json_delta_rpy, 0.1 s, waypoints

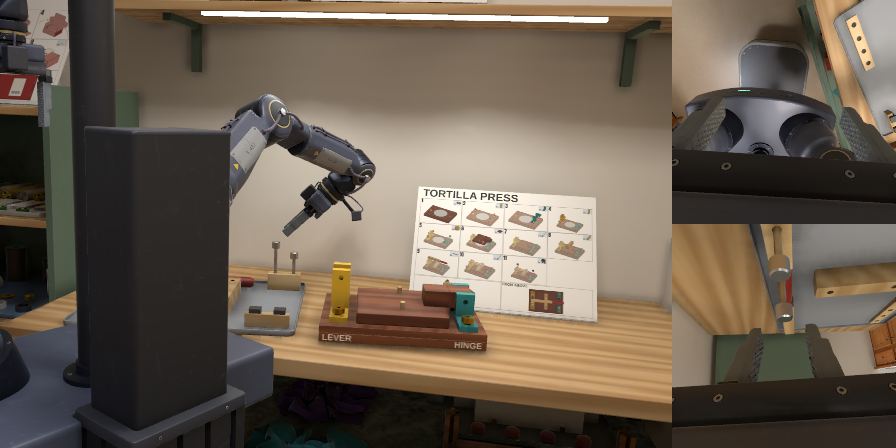R 249 -685 155, 57 43 -70, -60 80 0, 40. L 304 -53 403, 0 0 -100, 0 -100 0, 110. Base. Camera -739 433 436, 59 -78 -17, -79 -61 4

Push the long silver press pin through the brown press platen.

{"right": {"position": {"x": 19.5, "y": 14.8, "z": -25.3}}, "left": {"position": {"x": -0.4, "y": -0.2, "z": 0.1}, "rotation": {"roll": -0.1, "pitch": -0.1, "yaw": 0.0}}, "base": {"forward": -0.2, "left": -0.1, "turn_left": 0.0}}
